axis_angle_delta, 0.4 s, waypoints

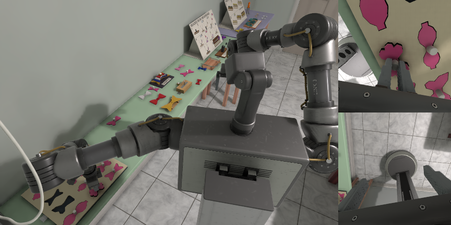R 457 11 1310, 0 0 -100, 0 -100 0, 110. L 35 584 949, 0 0 -100, 80 59 0, 13. Base. Camera -476 122 1953, 73 14 -66, 19 -98 0

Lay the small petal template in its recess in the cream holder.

right position: 0.0 0.0 0.0
left position: 0.0 0.0 -1.2; rotation: 0.72 -0.50 -0.48 0.1; gripper: 0.0
base: 0.0 0.0 0.0
